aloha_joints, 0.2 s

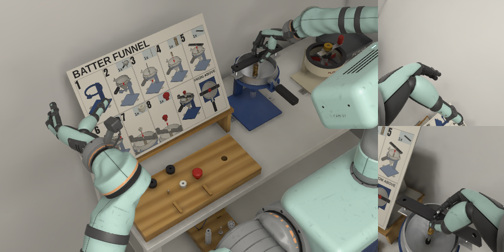R joints 78 70 -90 82 120 -26 31, 598 -273 228, 1 50 -86, 100 0 1, 10, tips 14 24 105, 14 54 105, 6 38 52. L joints 3 76 38 140 72 -79 165, 413 349 551, 82 -57 -5, -56 -82 14, 81, tips 13 10 103, 18 -89 104, 3 -89 105. Torso joints 328. Base. Camera -239 542 1230, 55 -37 -75, -57 -82 -1
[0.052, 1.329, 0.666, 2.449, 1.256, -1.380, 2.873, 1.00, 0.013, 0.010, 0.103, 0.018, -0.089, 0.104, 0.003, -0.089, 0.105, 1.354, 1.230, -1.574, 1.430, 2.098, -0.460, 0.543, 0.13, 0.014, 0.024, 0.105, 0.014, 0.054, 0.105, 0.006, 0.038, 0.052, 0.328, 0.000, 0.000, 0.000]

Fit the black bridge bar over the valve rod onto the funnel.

[0.053, 1.329, 0.665, 2.449, 1.255, -1.380, 2.873, 1.00, 0.013, 0.010, 0.103, 0.018, -0.089, 0.104, 0.003, -0.089, 0.105, 1.356, 1.223, -1.578, 1.421, 2.099, -0.473, 0.548, 0.00, 0.016, 0.041, 0.099, 0.016, 0.037, 0.099, 0.006, 0.038, 0.052, 0.328, 0.000, 0.000, 0.000]
